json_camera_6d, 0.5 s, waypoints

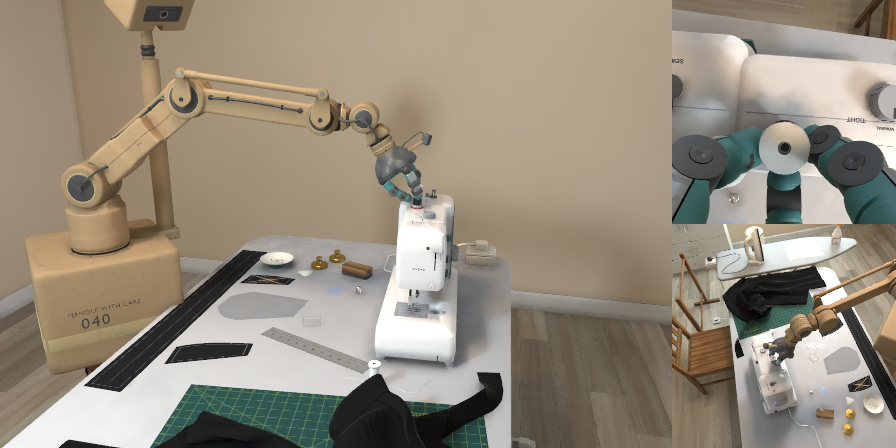R 188 -81 1490, 55 81 20, -52 52 -68, 18, tips 0 -21 120, 18 10 123, -15 9 121. Camera 732, -1 -95 -32
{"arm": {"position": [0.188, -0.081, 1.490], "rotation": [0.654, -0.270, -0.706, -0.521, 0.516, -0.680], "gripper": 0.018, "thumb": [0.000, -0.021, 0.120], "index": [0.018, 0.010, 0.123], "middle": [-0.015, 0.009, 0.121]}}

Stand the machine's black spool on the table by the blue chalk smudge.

{"arm": {"position": [0.188, -0.102, 1.483], "rotation": [0.655, -0.270, -0.706, -0.521, 0.516, -0.680], "gripper": 0.000, "thumb": [0.000, -0.016, 0.115], "index": [0.008, 0.005, 0.114], "middle": [-0.009, 0.005, 0.115]}}
